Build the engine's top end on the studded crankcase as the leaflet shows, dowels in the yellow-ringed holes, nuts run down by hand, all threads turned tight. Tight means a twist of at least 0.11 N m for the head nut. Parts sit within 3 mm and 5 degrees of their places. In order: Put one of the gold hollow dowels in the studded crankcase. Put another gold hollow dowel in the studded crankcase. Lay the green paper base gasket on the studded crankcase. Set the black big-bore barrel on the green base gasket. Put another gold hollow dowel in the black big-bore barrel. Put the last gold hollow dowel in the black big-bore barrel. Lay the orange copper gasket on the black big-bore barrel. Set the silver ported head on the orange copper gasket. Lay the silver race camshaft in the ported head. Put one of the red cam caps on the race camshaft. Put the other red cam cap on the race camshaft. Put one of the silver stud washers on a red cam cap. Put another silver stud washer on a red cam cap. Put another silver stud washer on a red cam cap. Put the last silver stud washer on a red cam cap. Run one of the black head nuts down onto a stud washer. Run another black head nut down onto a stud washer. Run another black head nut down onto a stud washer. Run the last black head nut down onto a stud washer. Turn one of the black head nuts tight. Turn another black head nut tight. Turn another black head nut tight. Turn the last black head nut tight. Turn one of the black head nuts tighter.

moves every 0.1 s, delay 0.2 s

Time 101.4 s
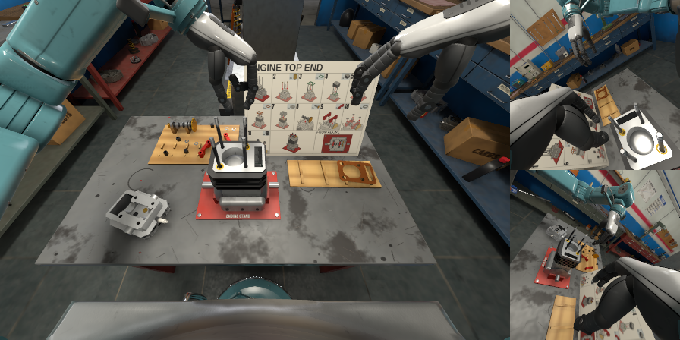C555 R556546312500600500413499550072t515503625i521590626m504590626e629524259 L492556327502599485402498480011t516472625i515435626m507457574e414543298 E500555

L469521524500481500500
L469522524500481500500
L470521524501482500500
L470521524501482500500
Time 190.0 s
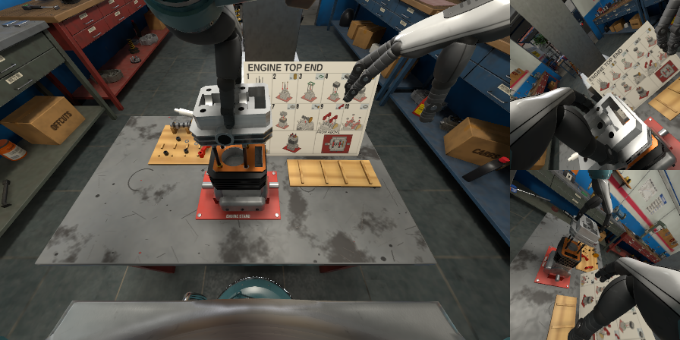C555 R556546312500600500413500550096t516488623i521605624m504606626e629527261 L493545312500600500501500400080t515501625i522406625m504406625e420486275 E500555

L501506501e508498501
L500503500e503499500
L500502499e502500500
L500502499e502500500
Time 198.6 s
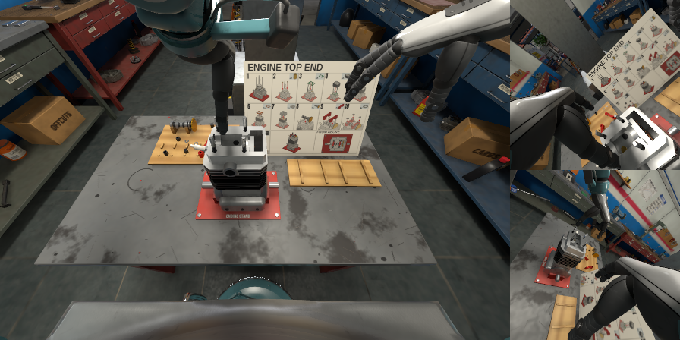C555 R556546312500600500413500550096t516488623i521605624m504606626e629527261 L486551320498600500501500400054t516499625i516403625m506456575e416491278 E500555

L469519535500500497500t500488500i500513500e475522504
L470527533500500497500t500487500i500513500e477525505
L472530532500500497500t500495500i500512500e480525505
L473530531501500497500t500498500i500505500e483523504
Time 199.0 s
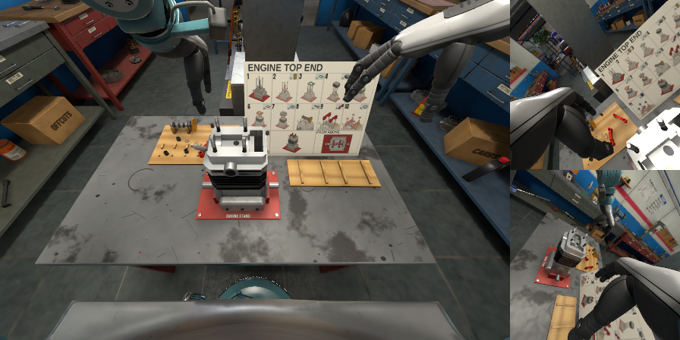C555 R556546312500600500413500550096t516488623i521605624m504606626e629527261 L472558335502600500500500400033t515485625i515419625m506456575e405500279 E500555

L472530531501500497500t500499500i500504500
L472531531t500498500
L472531531500500498500t500501500i500501500
L473531531500500497500t501492499i501509499m500500499
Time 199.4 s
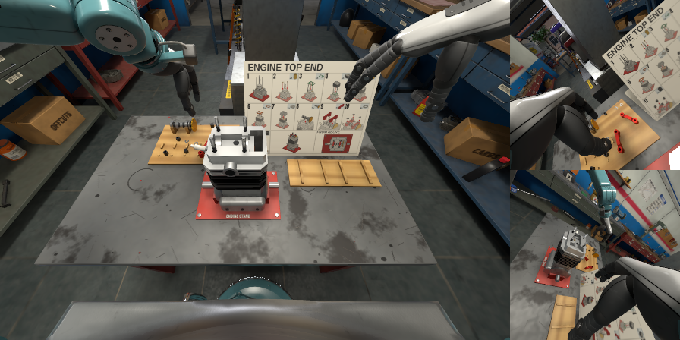C555 R556546312500600500413500550096t516488623i521605624m504606626e629527261 L461572348506600500500500400026t515482625i515425625m506457575e399510281 E500555

L472530531501499497500t500498500i500501500
L472530531501500497500t501491499i501508499m500500499
L473530532501500497500t500501500i500497500m500500501e500520507
L473531532500500497500m500500501e504520509
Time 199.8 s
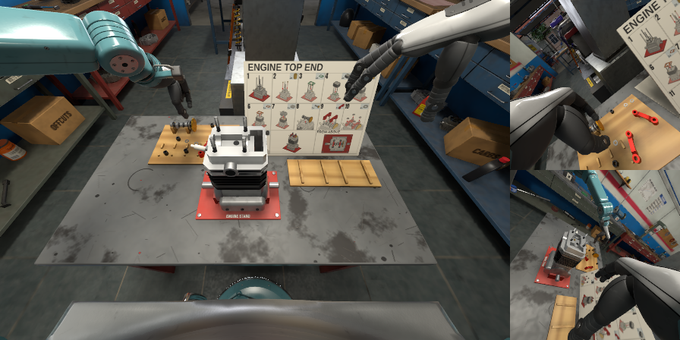C555 R556546312500600500413500550096t516488623i521605624m504606626e629527261 L449585362510599499500499400020t515478624i516429625m506457574e396521284 E500555

L473531531500500497500i499496501e506524511
L473530531501500497500e507527511
L474529530501499497500e510527511
L479524525
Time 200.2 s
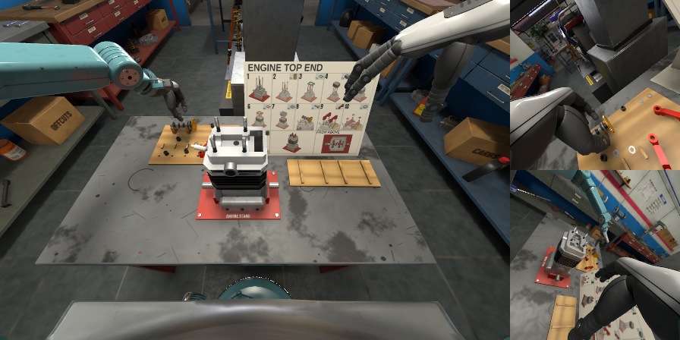C555 R556546312500600500413500550096t516488623i521605624m504606626e629527261 L438597374514599499500499400022t515479624i516427625m506457574e397528287 E500555

L484518519501500499500
L491510511501500499500
hold
hold
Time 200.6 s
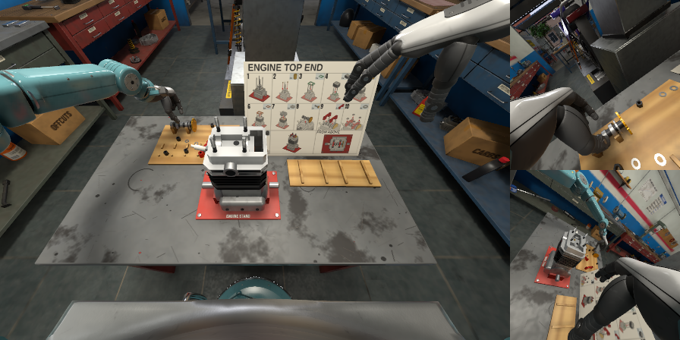C555 R556546312500600500413500550096t516488623i521605624m504606626e629527261 L429607384517599500500499400022t515479624i515427626m506457574e402540292 E500555

hold
hold
L500507501
L501514501
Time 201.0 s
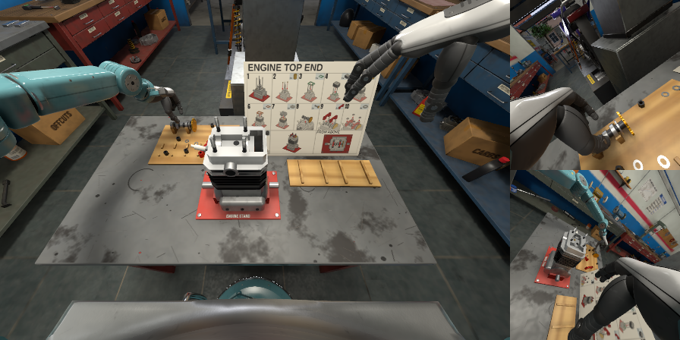C555 R556546312500600500413500550096t516488623i521605624m504606626e629527261 L429607384517598500501500400022t515479624i515427626m506457574e402540292 E500555

L501518501
L500517500
L500516499
L500513500
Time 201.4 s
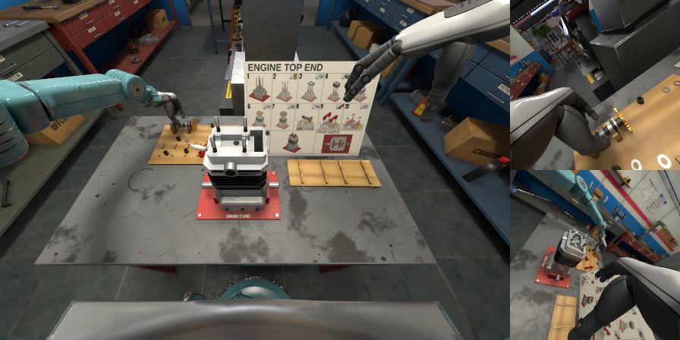C555 R556546312500600500413500550096t516488623i521605624m504606626e629527261 L429613384517598500501500400022t515479624i515427626m506457574e403543293 E500555

L500508500
hold
hold
hold
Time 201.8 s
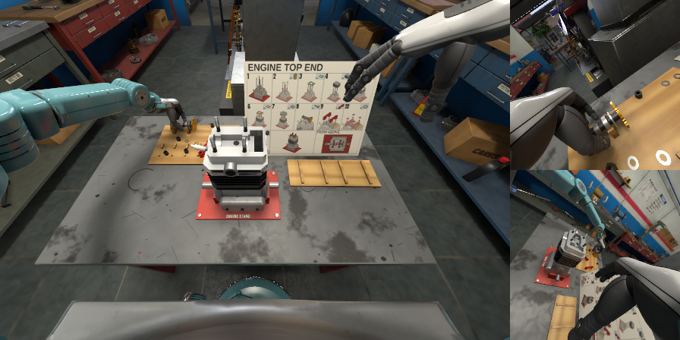C555 R556546312500600500413500550096t516488623i521605624m504606626e629527261 L430617384517598500501500400022t515479624i515427626m506457574e404547293 E500555

hold
Lt500495500i500506499
hold
Lt500495500i500506500
Lt500496500i500504500
Lt500497500i500504500
Lt500497500i500505500
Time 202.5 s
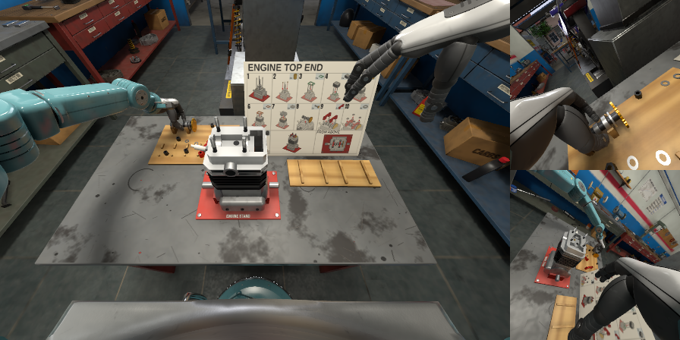C555 R556546312500600500413500550096t516488623i521605624m504606626e629527261 L430617384517598500501500400015t515474624i515432625m506457574e404547293 E500555

Lt500496500
Li500504500
Lt500496500i499500500
L500501500t500495499i501508498m500500499
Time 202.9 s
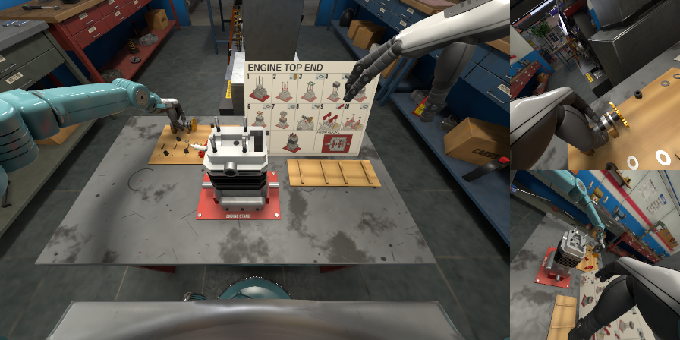C555 R556546312500600500413500550096t516488623i521605624m504606626e629527261 L430617384517598500501500400010t516472624i515436626m506457574e404547293 E500555

Lt501487496i503515495m500500497
Lt502481493i504522492
Li503520492m500500497
Lt501481493i503521492m500500497
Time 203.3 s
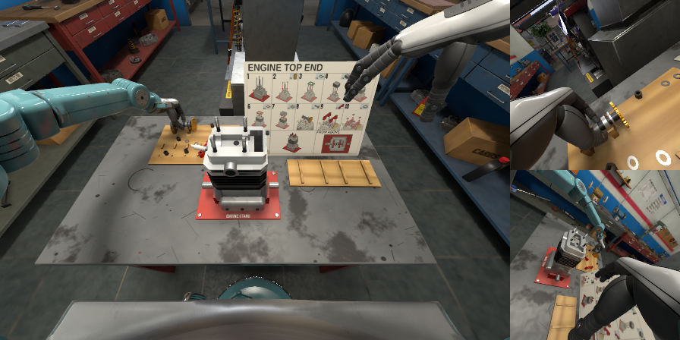C555 R556546312500600500413500550096t516488623i521605624m504606626e629527261 L429617384517598500501500400007t516470624i516438625m506457573e404547293 E500555

Lm500500497
Lm500500497
Lm500500497
L500497500
L500492500m500500497
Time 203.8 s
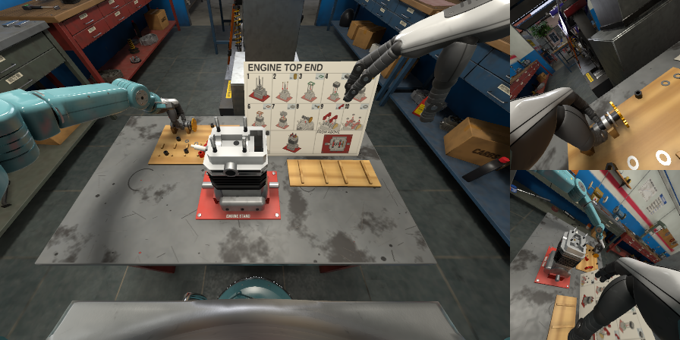C555 R556546312500600500413500550096t516488623i521605624m504606626e629527261 L429617384517598500501500400006t516469624i516438625m506456569e404547293 E500555

L502485499
L504478497t502481494m500500497
L509473489500500499500e489476494
L517469479500500498500
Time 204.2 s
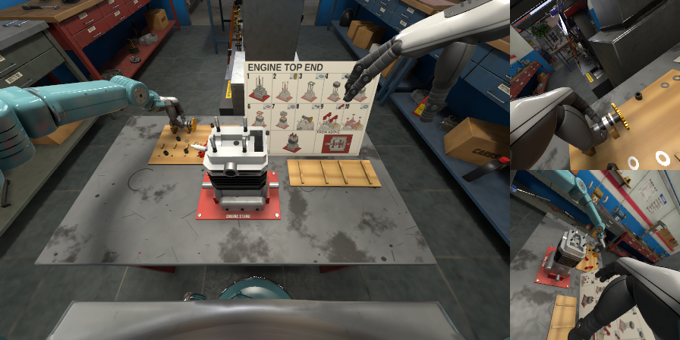C555 R556546312500600500413500550096t516488623i521605624m504606626e629527261 L430615384517598500501500400006t515469624i517439625m506456566e404545293 E500555

L524468472500500498500t504481494i502519493m500499498
L527467469500500498500
L527467469499500498500
L527467469499500497500
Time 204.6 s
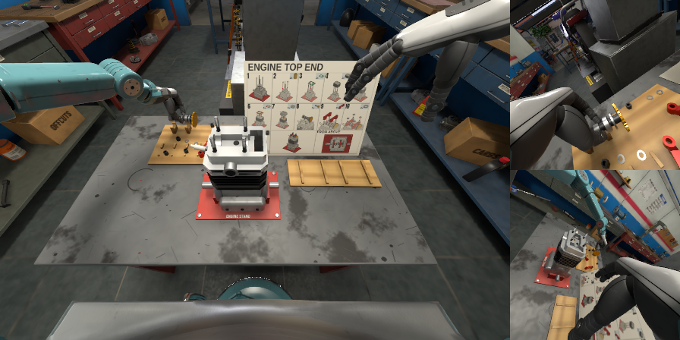C555 R556546312500600500413500550096t516488623i521605624m504606626e629527261 L437602376519598501501500400006t515469624i517439625m506456564e398533288 E500555

L527467468e492478487
L527467468499501498500e494479489
L528467468499501497500e497481490
L527468469
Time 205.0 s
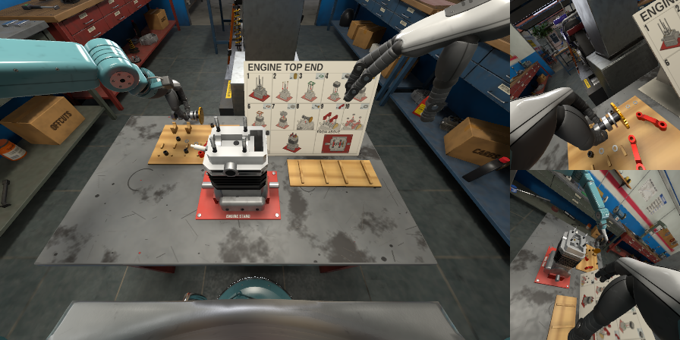C555 R556546312500600500413500550096t516488623i521605624m504606626e629527261 L450587361522597501501500400006t516469624i516439625m506455562e392522281 E500555

L527467469500500498500
L527466469500500497500
L527467468
L528467469499501498500
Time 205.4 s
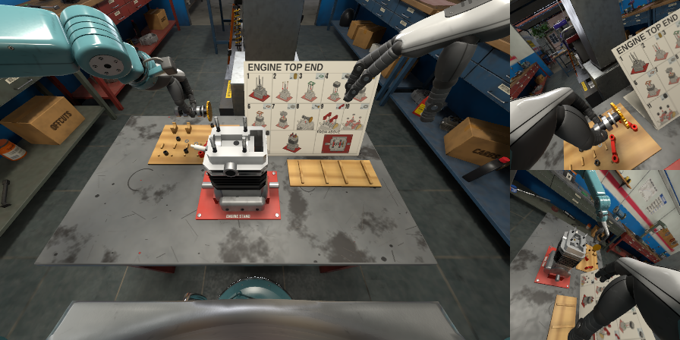C555 R556546312500600500413500550096t516488623i521605624m504606626e629527261 L462573347526597501501501400006t516469624i516439625m506455562e392515277 E500555

L528467469499501497500e508478494
L527467469
L527468468500500498500
L528471467500500497500
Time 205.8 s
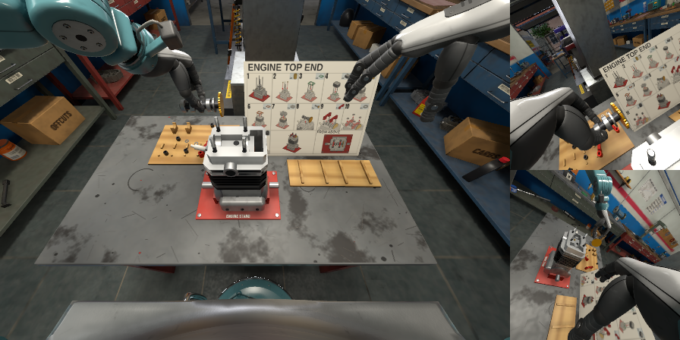C555 R556546312500600500413500550096t516488623i521605624m504606626e629527261 L472561335529596500500500400006t516469624i515439625m506455562e394508275 E500555

L528484467
L528504468499500498500e517486503
L523517474499500498500e516492506
L515520482500501498500e512498507
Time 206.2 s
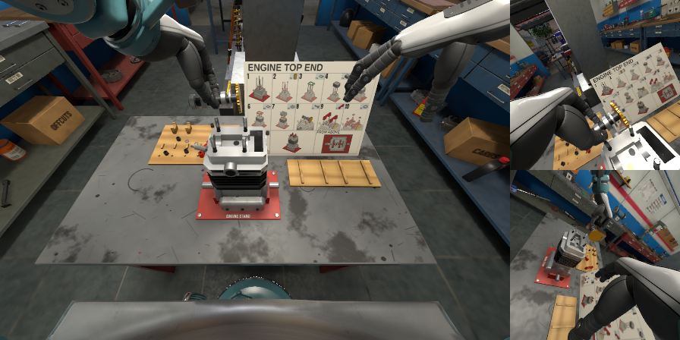C555 R556546312500600500413500550096t516488623i521605624m504606626e629527261 L485550321532595500501500400006t516469624i515439625m506455562e399500274 E500555

L508515490
L503507496
hold
L500499500
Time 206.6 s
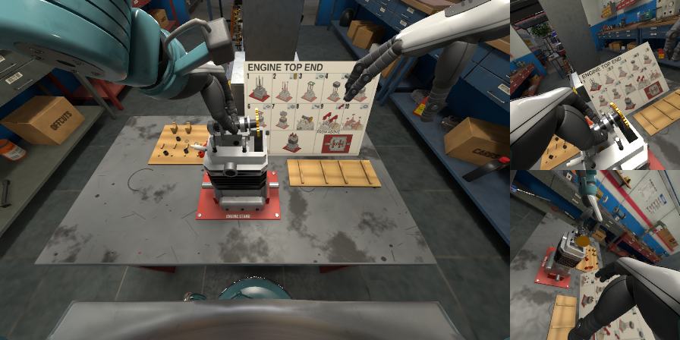C555 R556546312500600500413500550096t516488623i521605624m504606626e629527261 L492558312534594500500500400006t516469624i515439625m506455562e404498277 E500555

Lt501481493
hold
hold
hold
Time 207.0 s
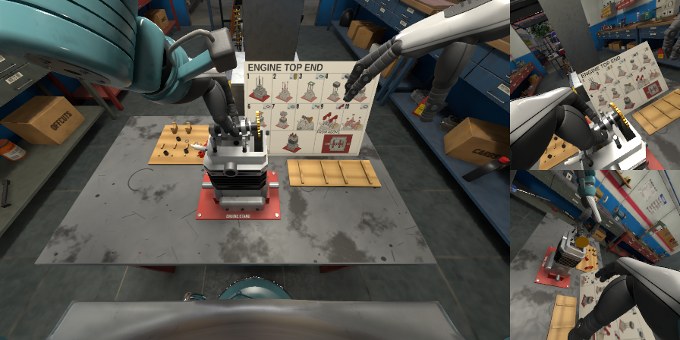C555 R556546312500600500413500550096t516488623i521605624m504606626e629527261 L492558312534594500500500400006t516469624i515439625m506455562e404498277 E500555

L501500499506500503500
L502502498511501506500
L503504498512502506500
L502505498510501505500
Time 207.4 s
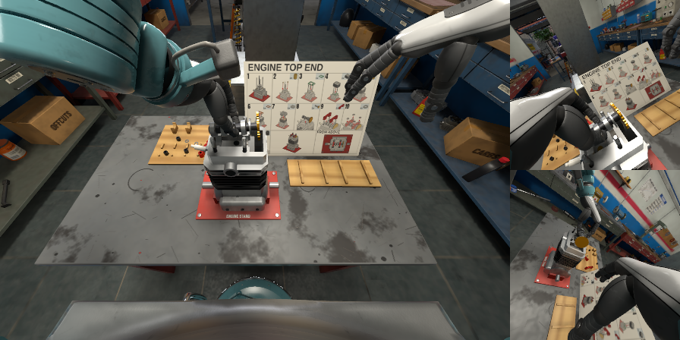C555 R556546312500600500413500550096t516488623i521605624m504606626e629527261 L493558312530595507499508400006t515468624i515439625m506455562e407496278 E500555

L500506499
L500507499
L500507500500500500500
L500505500
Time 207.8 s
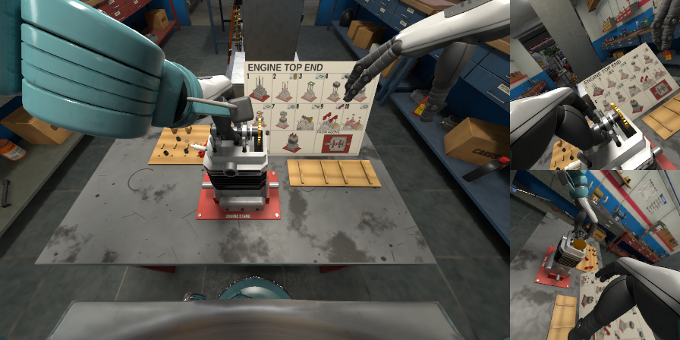C555 R556546312500600500413500550096t516488623i521605624m504606626e629527261 L493561312526595516498517401006t515468624i515439625m506455562e410496279 E500555

L500504500
L500503500
L500502500
hold
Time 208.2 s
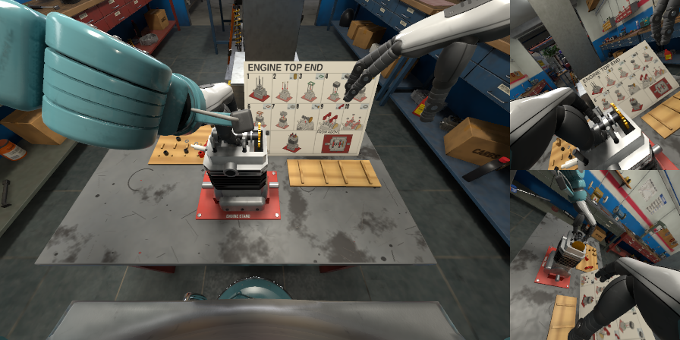C555 R556546312500600500413500550096t516488623i521605624m504606626e629527261 L493564312526595516497517402006t515468624i515439625m506455562e411497281 E500555

hold
hold
L500500499t501490497i502510497
Lt501500500i500501500
Lt500501500i500499500
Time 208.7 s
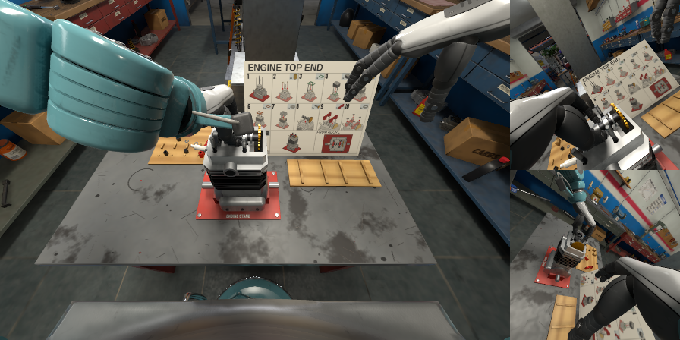C555 R556546312500600500413500550096t516488623i521605624m504606626e629527261 L493564312526595516497517401006t515468624i515439625m506455562e411497281 E500555

Lt500502500i500499500
L500500500t500503500i500499499
Lt500504500i500498499
Lt500510501i500492500m500501504
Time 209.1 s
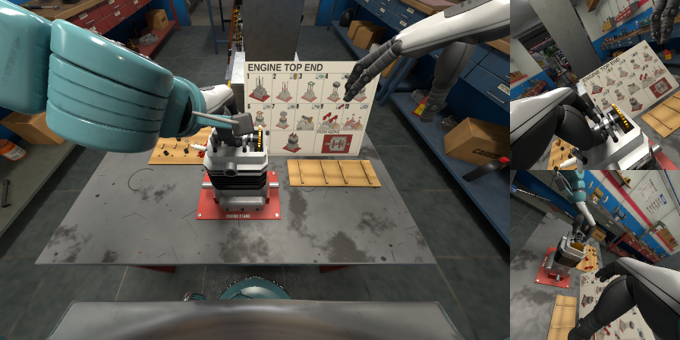C555 R556546312500600500413500550096t516488623i521605624m504606626e629527261 L493564312526595516497517402008t516469624i516437626m506455562e411497281 E500555

Lt499511501
Lt499512501m500501509
Lt499512501m500501507
Lt499513501m500500506
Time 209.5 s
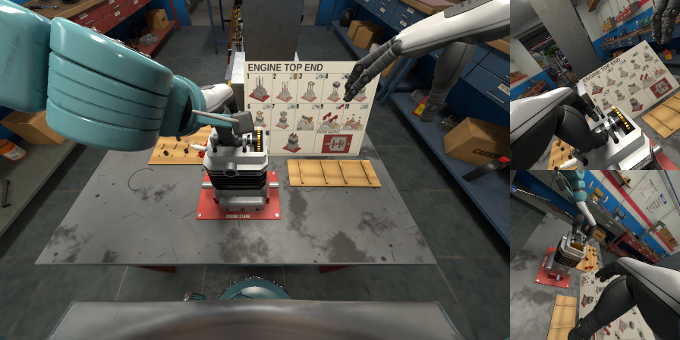C555 R556546312500600500413500550096t516488623i521605624m504606626e629527261 L493564312526595516498517402014t516472623i516430625m506456567e411497281 E500555

Lt499513501
Lt499514502m500500502
Lm500500502
Lt498515502
hold
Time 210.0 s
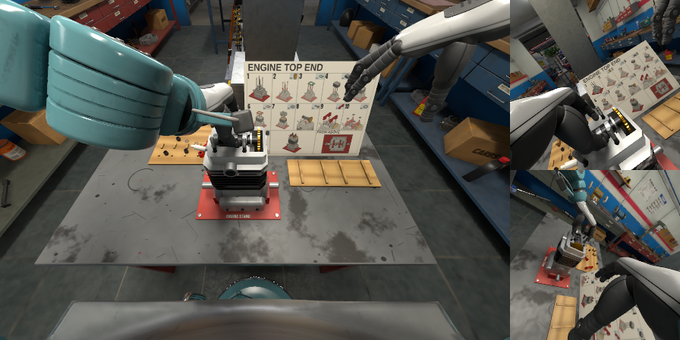C555 R556546312500600500413500550096t516488623i521605624m504606626e629527261 L493563313526595516498518402016t516475623i516429626m506457574e411497281 E500555

L500499497t498516502
L500493497
L500487497t498514501e498491491
L500484500t500498500
L500482501t501490499
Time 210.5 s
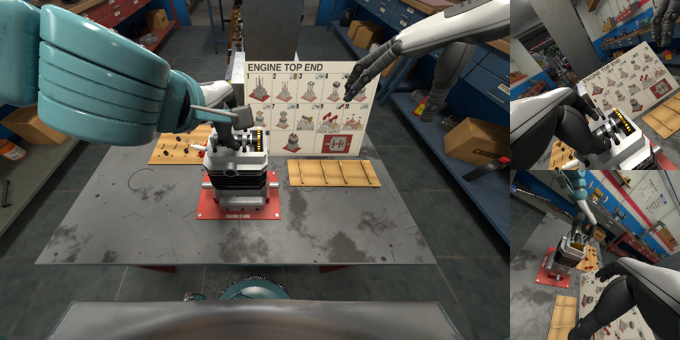C555 R556546312500600500413500550096t516488623i521605624m504606626e629527261 L493562312526595516497517401028t514486625i516429626m506457574e411496280 E500555

L499481500t501488499
L500485499
L500493500
hold
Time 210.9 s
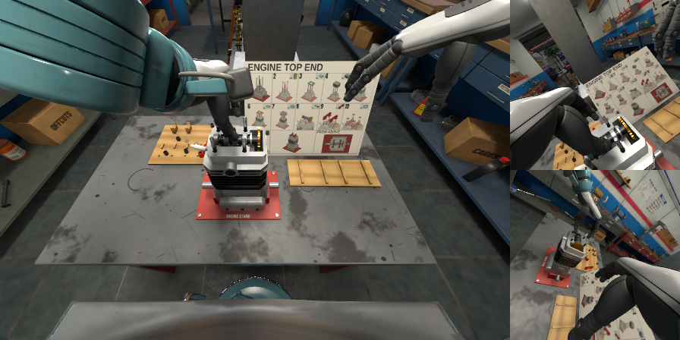C555 R556546312500600500413500550096t516488623i521605624m504606626e629527261 L493554312526595516497517401023t515481625i516429626m506457574e409493276 E500555

hold
L500500500t500499500
L496498505500501501500t500506500i499494500
L488495515499503503500t500511500i499488500
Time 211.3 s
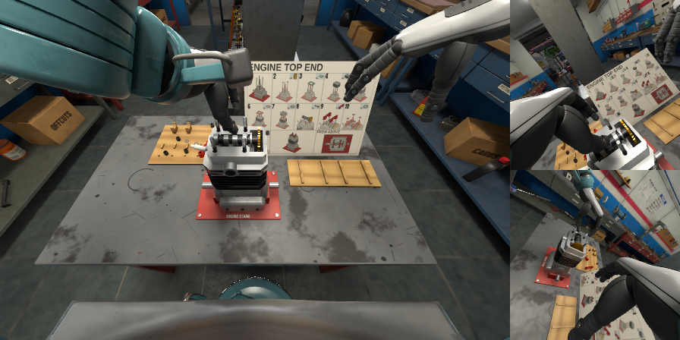C555 R556546312500600500413500550096t516488623i521605624m504606626e629527261 L493553312526595516497517401020t515478624i516429626m506457574e409492275 E500555

L479494526497505504500t500516500i499484500e480510494
L473495534497507505500t500518500i500482500e478514495
L472506536497508506500t500519500i500482500e481518500
L474522533497507506500e486521506
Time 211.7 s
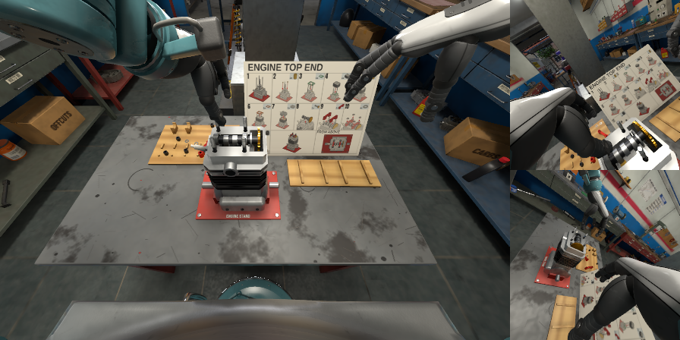C555 R556546312500600500413500550096t516488623i521605624m504606626e629527261 L485551322521597511490513401042t515492625i515413626m506457574e401497273 E500555

L477535529498505505500e490522509
L480541525499505504500e492522510
L482543522499505504500e495522511
L483544522499504504500e497521511
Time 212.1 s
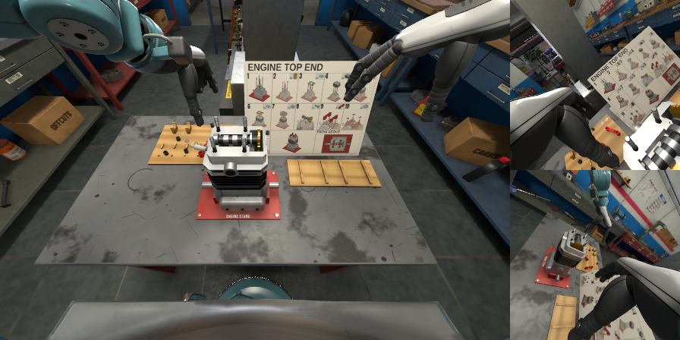C555 R556546312500600500413500550096t516488623i521605624m504606626e629527261 L475561333515599506481509402062t515506625i515400626m506457574e397503276 E500555

L482545522499504504500
L482544522499504504500
L482544522499504504500
L483544522499504504500
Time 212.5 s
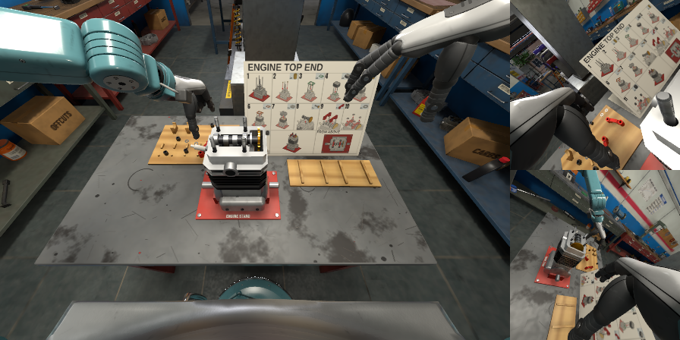C555 R556546312500600500413500550096t516488623i521605624m504606626e629527261 L467581343509600503474505404062t515506625i515400626m506457574e396513280 E500555

L483545521500504504500
L484545519500504504500e504528511
L487541516500503503500
L491534513500502502500
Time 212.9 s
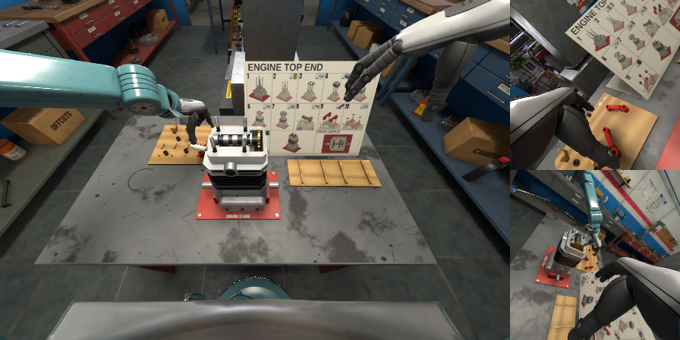C555 R556546312500600500413500550096t516488623i521605624m504606626e629527261 L459600352503600501467502406062t515506625i515400626m506457574e397524286 E500555

L494524508500502502500
L497511503500501501500
hold
hold
